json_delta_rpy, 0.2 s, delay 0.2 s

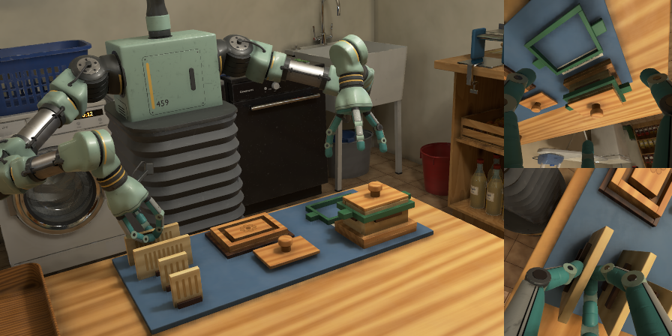R 440 -207 76, 0 39 -92, 100 -1 0, 6, tips 0 -15 147, 6 7 144, -5 7 143. L 498 315 177, 37 -17 -91, 4 98 -17, 140, tips 0 78 147, 67 -39 147, -68 -39 147. Base. Camera 1539 -467 622, -85 40 -35, 45 89 -8

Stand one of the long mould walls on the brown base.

{"right": {"position": {"x": 0.4, "y": 23.2, "z": 18.5}, "rotation": {"roll": -0.3, "pitch": 0.3, "yaw": 0.0}, "grip": 0.07, "thumb": {"thumb_x": 0.0, "thumb_y": -0.5, "thumb_z": 1.0}, "index": {"index_x": 2.4, "index_y": -0.2, "index_z": 1.5}, "middle": {"middle_x": -2.1, "middle_y": -0.2, "middle_z": 2.0}}}
